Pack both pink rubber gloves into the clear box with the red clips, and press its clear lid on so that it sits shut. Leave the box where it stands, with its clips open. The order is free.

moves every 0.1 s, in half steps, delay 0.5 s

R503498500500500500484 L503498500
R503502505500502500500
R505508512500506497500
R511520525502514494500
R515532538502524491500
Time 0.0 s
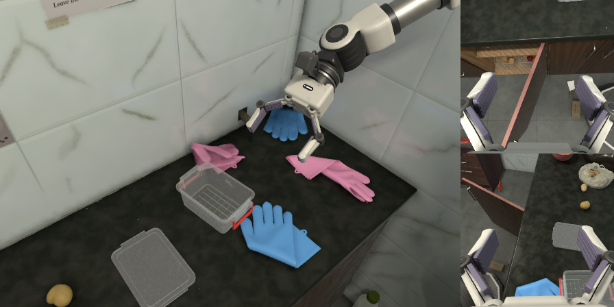C544 R524598362444552436423495564096e624531404 L518628230449567554579511560096e611547194

R519542549502530488500
R521552556503534487500
R521556556504536485500
R521558556504538485500 L502498501
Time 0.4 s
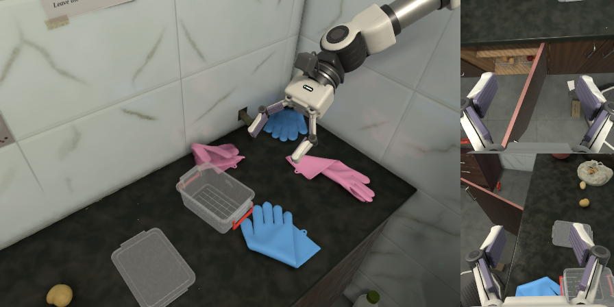C544 R524599364442553438425496566080e624531405 L518628230449567554579511560096e611547194

R522560555505538488500
R523560553503538490500
R523560553503538490500
R523560553503538490500
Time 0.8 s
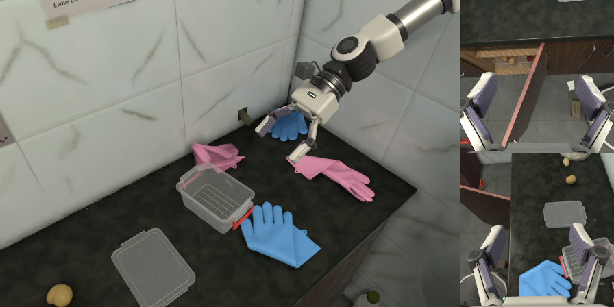C544 R528609374435559452441501581080e628534413 L518628230449567554579511560096e611547194

R526558553504540493500
R528558554504540493500
R529556553504540493500
R530554554504540493500
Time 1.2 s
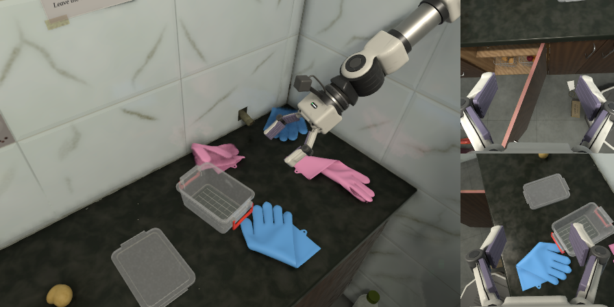C544 R532622386430565472465503594080e630539422 L518628230449567554579511560096e611547194

R532554553502540494500
R532554553502538494500
R535554555504540495500
R537552555503540497500
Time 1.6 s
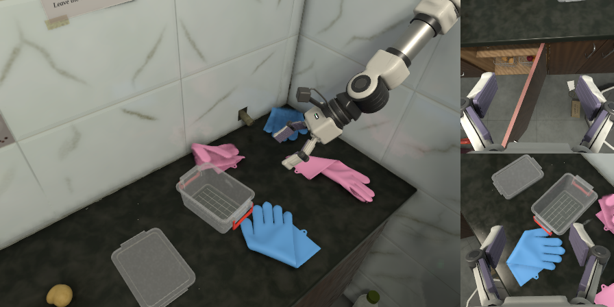C544 R537635397428569493493503600080e629545430 L518628230449567554579511560096e611547194

R539552553503540497500
R539552553503540497500
R542552553504540498500
R542550553504540498500
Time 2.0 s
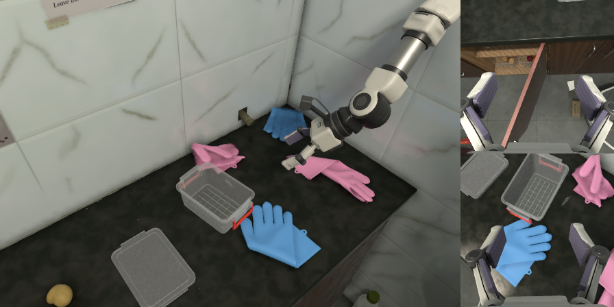C544 R543646408432572513521502598080e626553436 L518628230449567554579511560096e611547194

R543552554504540498500
R546552554504540498500
R549554554504542501500
R550554555504540501500
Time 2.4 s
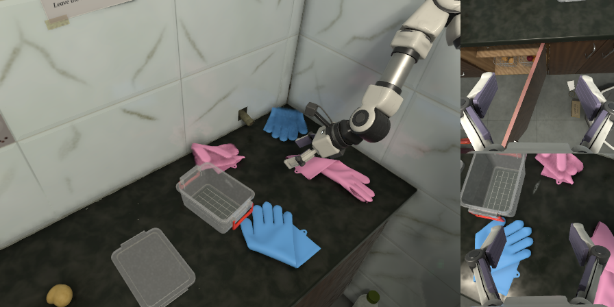C544 R550658419439573532547501588080e623561441 L518628230449567554579511560096e611547194

R552554556504540501500
R555556556504540501500
R554556553506538502500
R551552551507534501500
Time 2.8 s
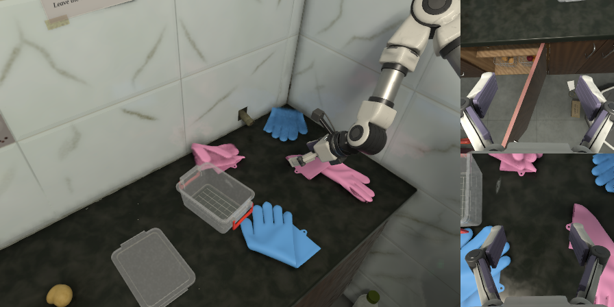C544 R559669431451572549570499571080e619571445 L518628230449567554579511560096e611547194

R543542542506528502500
R529528527504520501500
R518514515503510500500
hold
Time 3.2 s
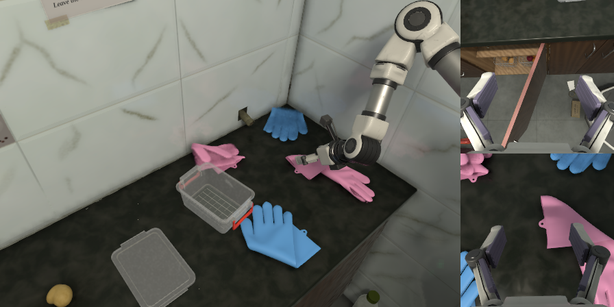C544 R570681442466570563587499549080e616581449 L518628230449567554579511560096e611547194

R504498501500502500500
hold
hold
R500502503
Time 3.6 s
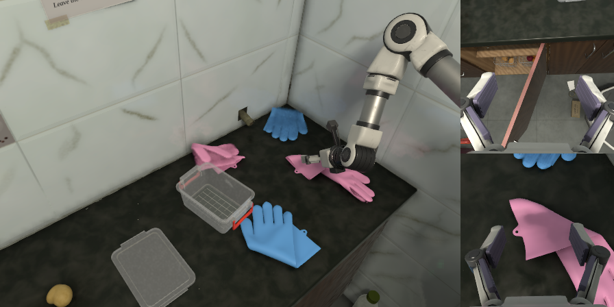C544 R577689450477567571595498532080e613588450 L518628230449567554579511560096e611547194

R497510510500498500500
R492524522500496500500
R487538534499494502500
R488548529496492502500
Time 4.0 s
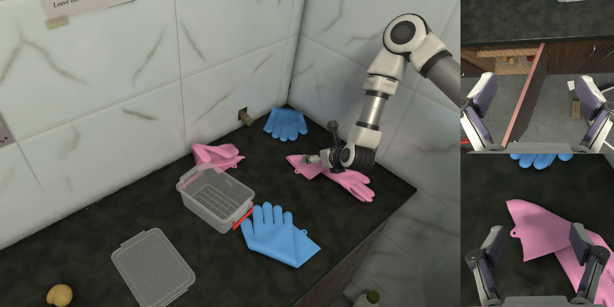C544 R578690450478567571595498531080e613589450 L518628230449567554579511560096e611547194

R493552518493490499500
R499544507493492499500
R502532501494494500500
R503516497
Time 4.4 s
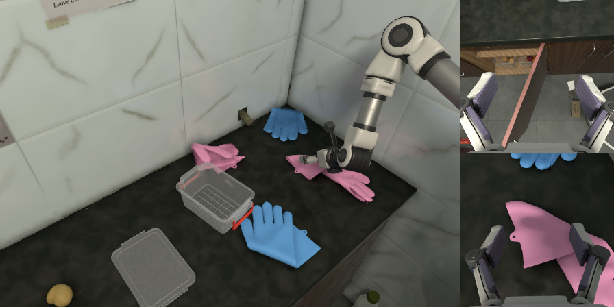C544 R576694454477567570594498533080e613590451 L518628230449567554579511560096e611547194

R503506497497498500500
hold
R502498501500500500460
R502498501500500500460
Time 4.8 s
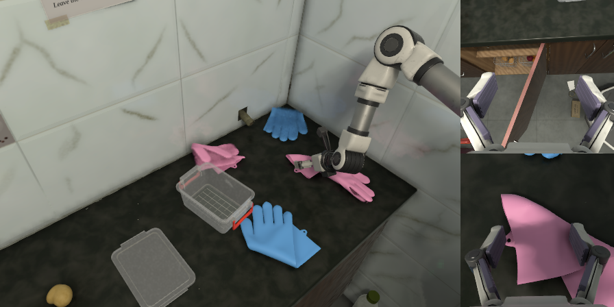C544 R574704458473570566592500538080e611596451 L518628230449567554579511560096e611547194

R501498498500500500460
R501498498500500500490
R502502501499500502490
R502502501499500502490
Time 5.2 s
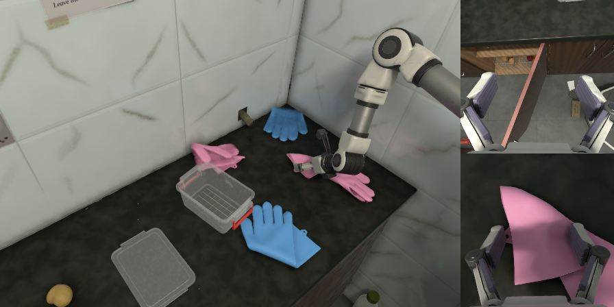C544 R574706457472571565592500540080e610597451 L518628230449567554579511560096e611547194

R503500500500500500490
R503500500500500500490
R502502501500500500490
R503502500499500502490
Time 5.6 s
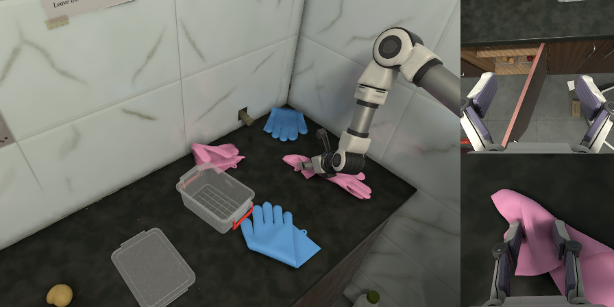C544 R574705457472571565592500540047e609597451 L518628230449567554579511560096e611547194

R503502500499500502490
R502502501497500500490
R502502501498500499490
R502502501500500500490
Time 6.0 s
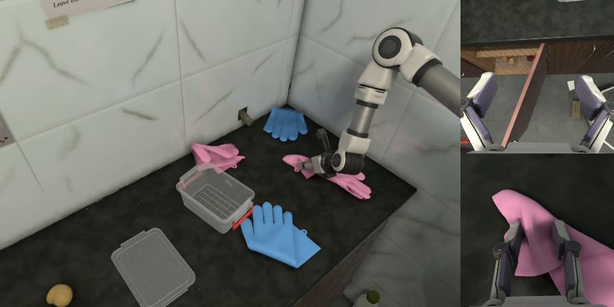C544 R574705457472570565592499540034e609597451 L518628230449567554579511560096e611547194

R502502501499500502494
R502502501499500502494
R502502501500500500495
R502502501500500500495
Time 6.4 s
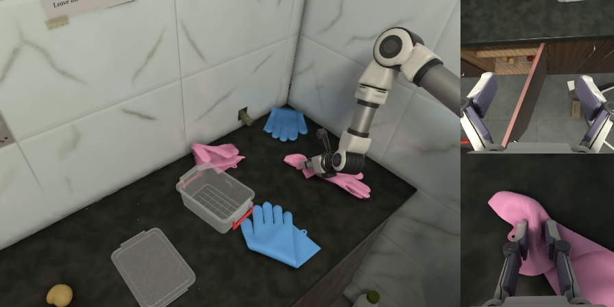C544 R574705457472571565592500540018e610597451 L518628230449567554579511560096e610547194

hold
hold
hold
hold
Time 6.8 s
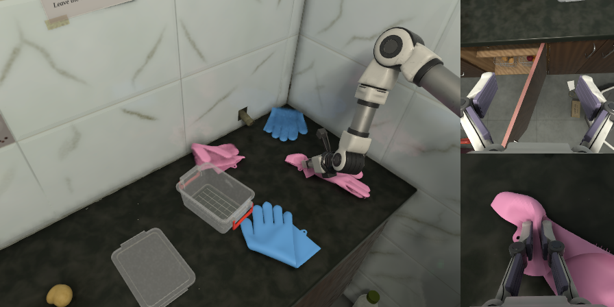C544 R574705457472571565592500540009e610597451 L518628230449567554579511560096e610547195

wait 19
R496492499
R488478498501498498500
R478452492505494497500
R469428487510490498500
R464412480511488496500
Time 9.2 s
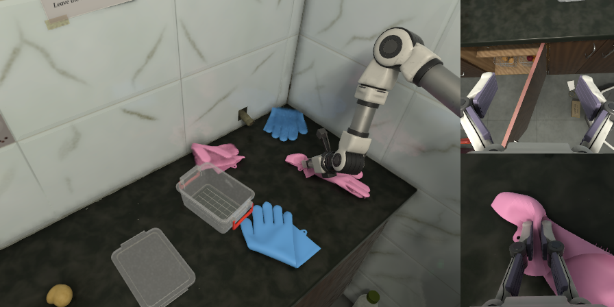C544 R574705457472570565592500540008e610597451 L518628230449567554579511560096e610547194

R462404476511484496500
R459400471509480495500
R458402470509478495500
R456404466508474496500
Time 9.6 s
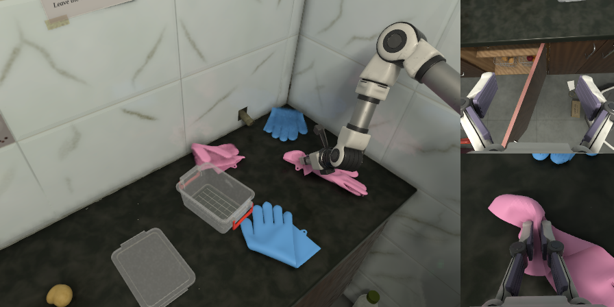C544 R570698456471570566591497542008e611594451 L517628230449567554579511560096e611547195

R453406463507470498500
R451412462506466500500
R448414459506464500500
R444420458504462501500
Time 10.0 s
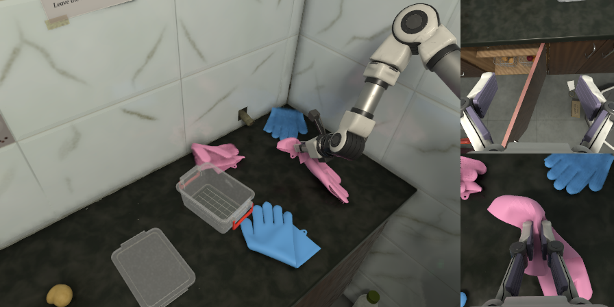C544 R562678451466566567585491552008e616583450 L518628230449567554579511560096e611547194

R441428458503460503500
R438436459502460504500
R434444460500460506500
R431452461499460504500
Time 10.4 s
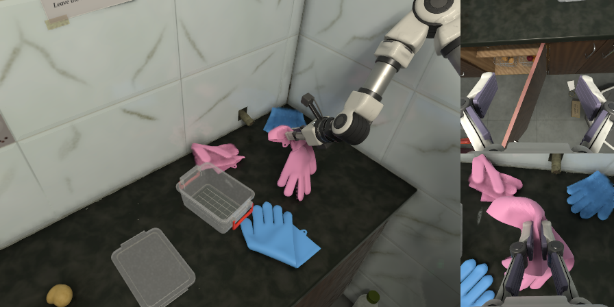C544 R551659443453564561571487569008e620570446 L518628230449567554579511560096e611547195

R430458462499460504500
R429462464497460503500
R427466465497460503500
R427472465496460502500
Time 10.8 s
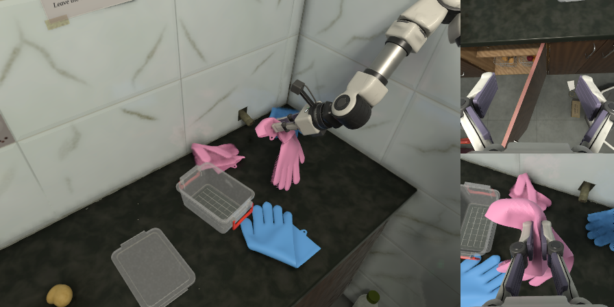C544 R538645434437562547551486585008e622559439 L518628230449567554579511560096e611547194

R428478468496460499500
R426482470496460499500
R428484471494460498500
R432492475494460495500
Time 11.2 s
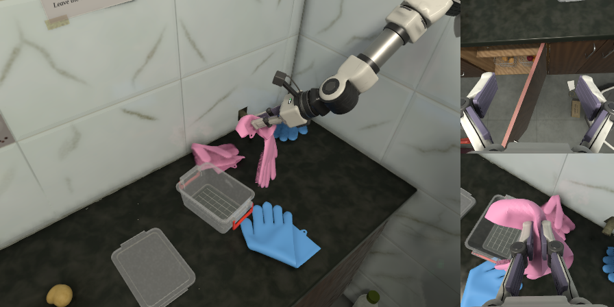C544 R522636426426561528526487596008e620552432 L518628230449567554579511560096e611547194

R434494476494462495500
R440496478494462495500
R446498478492462494500
R454502480492464494500
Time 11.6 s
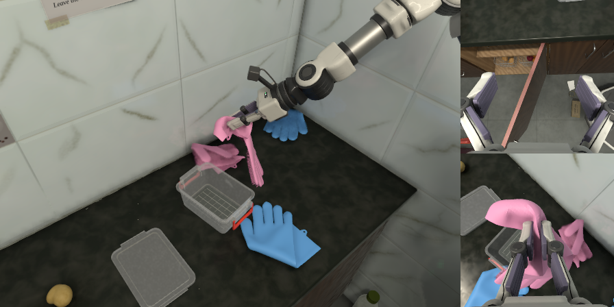C544 R506632419422562506499490599008e613550425 L518628230449567554579511560096e611547194

R463506482494470492500
R478506486495478493500
R489504491497486497500
hold
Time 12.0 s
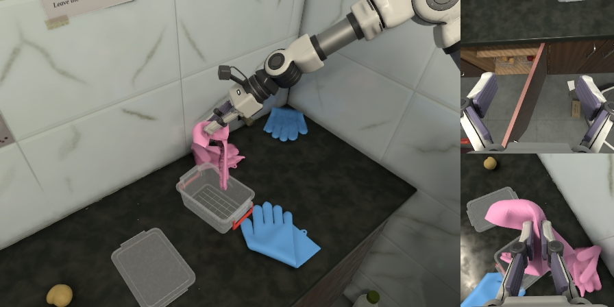C544 R492631414427565482472494596008e601553419 L517628230449567554579511560096e611547194

R503500500500496500500
hold
hold
hold
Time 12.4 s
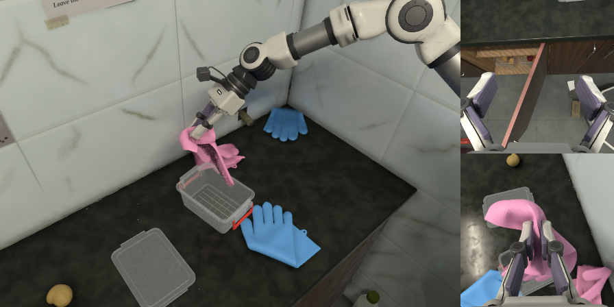C544 R484632410435568466454500589008e591560414 L517628230449567554579511560096e611547194

R503498500
hold
R506496500
R506496500
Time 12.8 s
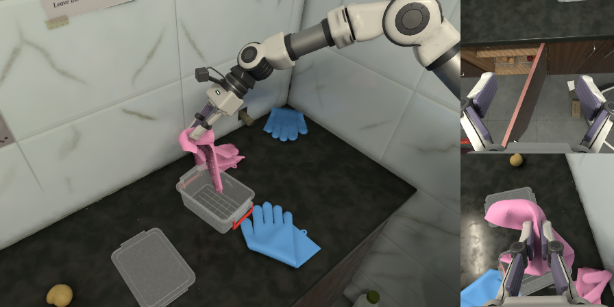C544 R484633410436568465452500588008e590562414 L518628230449567554579511560096e611547194

hold
hold
hold
hold
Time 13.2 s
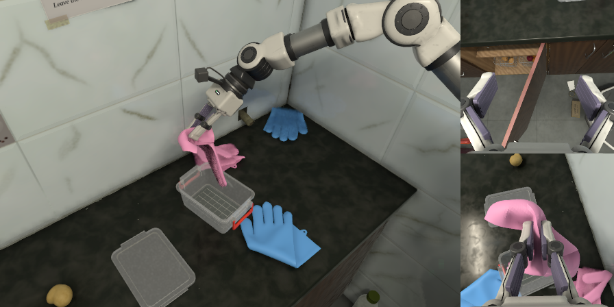C544 R484633410436568465452500588008e590562414 L518628230449567554579511560096e611547194

hold
hold
hold
hold
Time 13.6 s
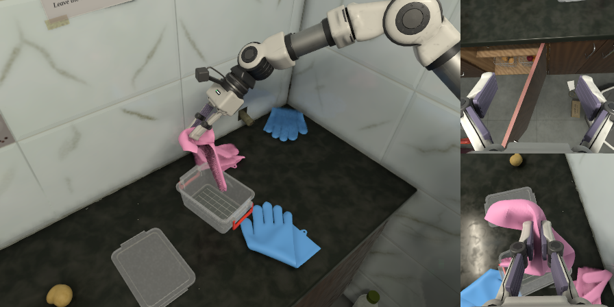C544 R484633410436568465452500588008e590562414 L518628230449567554579511560096e611547194

hold
hold
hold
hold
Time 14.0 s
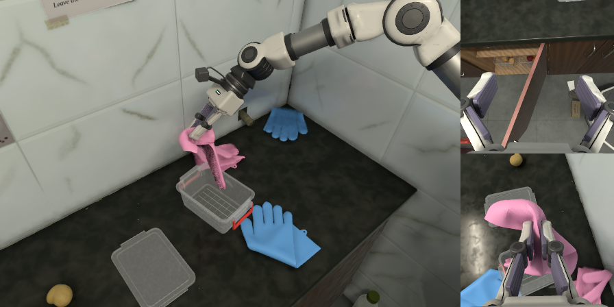C544 R484633410436568465452500588008e590562414 L518628230449567554579511560096e611547194

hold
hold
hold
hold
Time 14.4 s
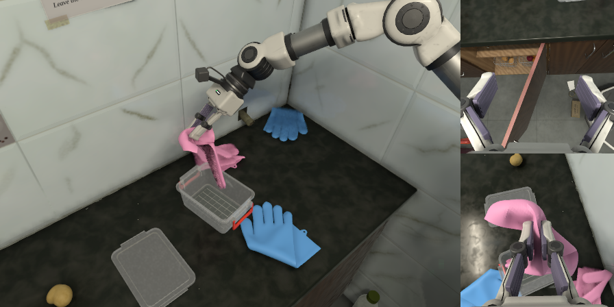C544 R484633410436568465452500588008e590562414 L518628230449567554579511560096e611547194

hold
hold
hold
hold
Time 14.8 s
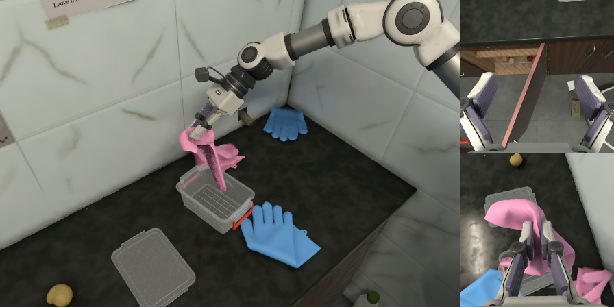C544 R484633410436568465452500588008e590562414 L518628230449567554579511560096e611547194

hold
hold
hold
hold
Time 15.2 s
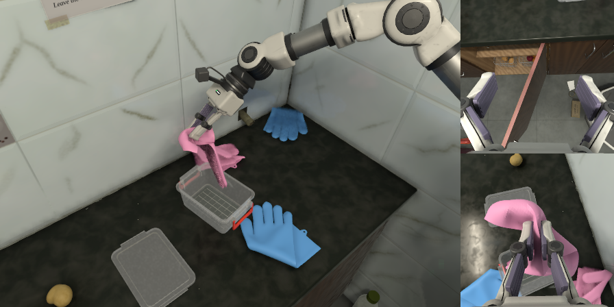C544 R484633410436568465452500588008e590562414 L518628230449567554579511560096e611547194

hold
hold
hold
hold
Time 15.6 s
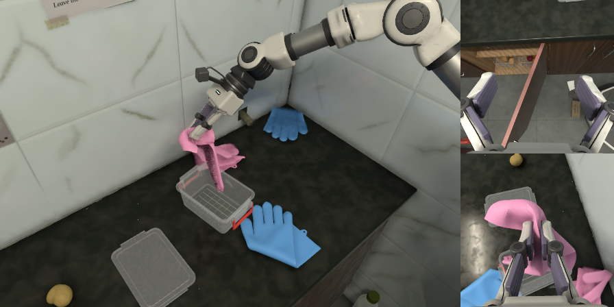C544 R484633410436568465452500588008e590562414 L518628230449567554579511560096e611547194

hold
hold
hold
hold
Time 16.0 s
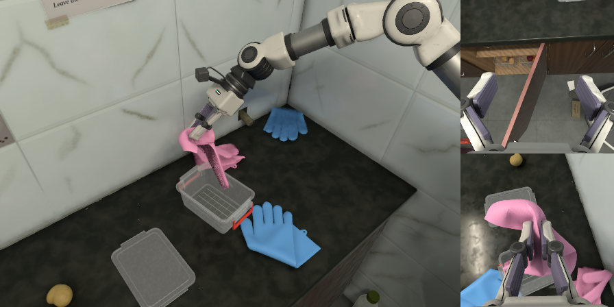C544 R484633410436568465452500588008e590562414 L518628230449567554579511560096e611547194

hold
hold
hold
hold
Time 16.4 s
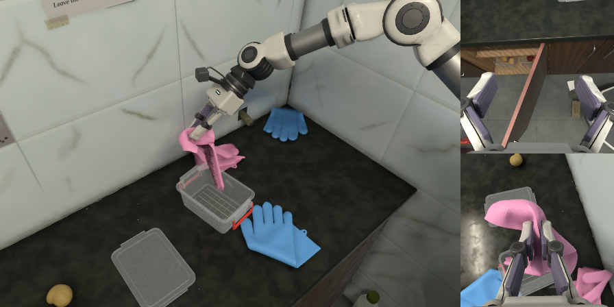C544 R484633410436568465452500588008e590562414 L518628230449567554579511560096e611547194

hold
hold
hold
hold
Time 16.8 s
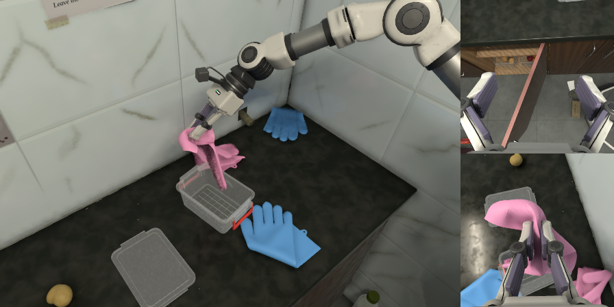C544 R484633410436568465452500588008e590562414 L518628230449567554579511560096e611547194

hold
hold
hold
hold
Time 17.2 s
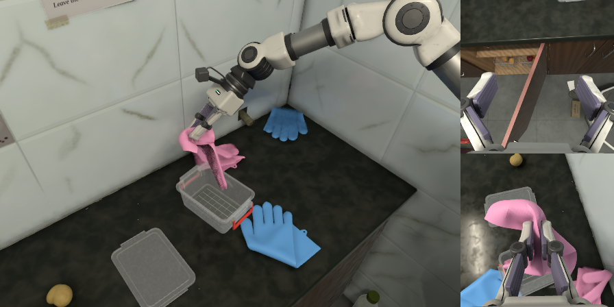C544 R484633410436568465452500588008e590562414 L518628230449567554579511560096e611547194

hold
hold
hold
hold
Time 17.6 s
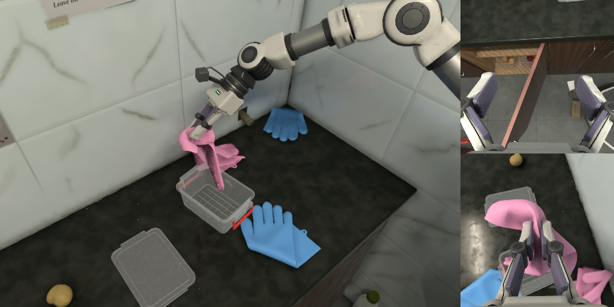C544 R484633410436568465452500588008e590562414 L518628230449567554579511560096e611547194

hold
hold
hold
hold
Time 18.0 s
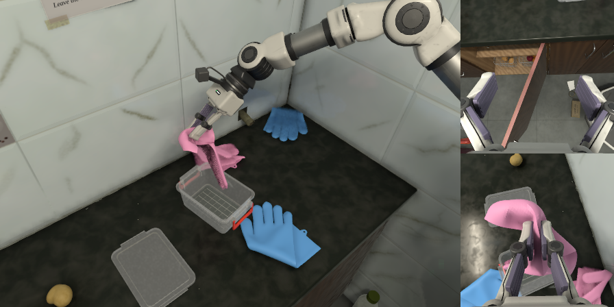C544 R484633410436568465452500588008e590562414 L518628230449567554579511560096e611547194

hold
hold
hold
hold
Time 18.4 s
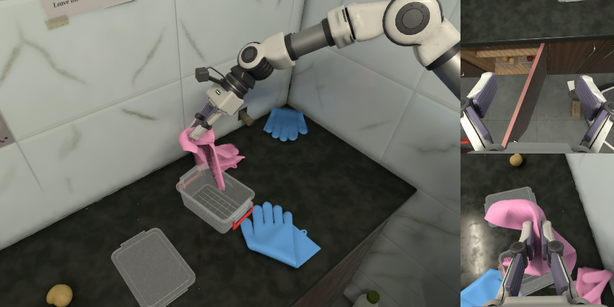C544 R484633410436568465452500588008e590562414 L518628230449567554579511560096e611547194

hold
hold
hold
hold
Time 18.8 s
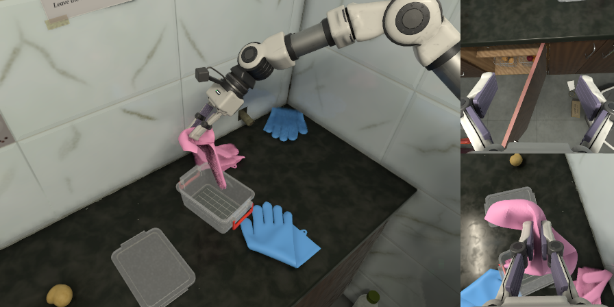C544 R484633410436568465452500588008e590562414 L518628230449567554579511560096e611547194

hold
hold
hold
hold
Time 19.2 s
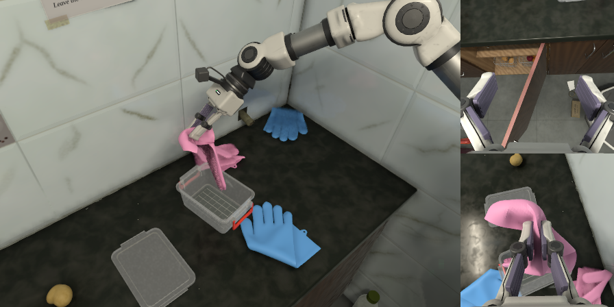C544 R484633410436568465452500588008e590562414 L518628230449567554579511560096e611547194

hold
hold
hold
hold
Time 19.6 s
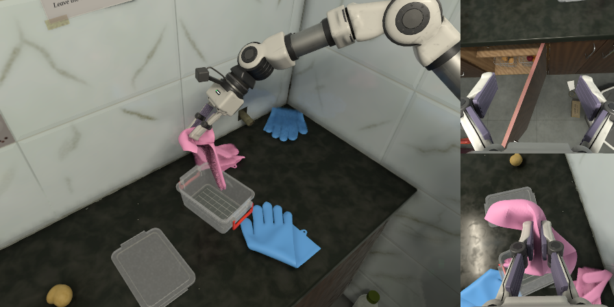C544 R484633410436568465452500588008e590562414 L518628230449567554579511560096e611547194

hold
R503510500
R503526500
R501552498
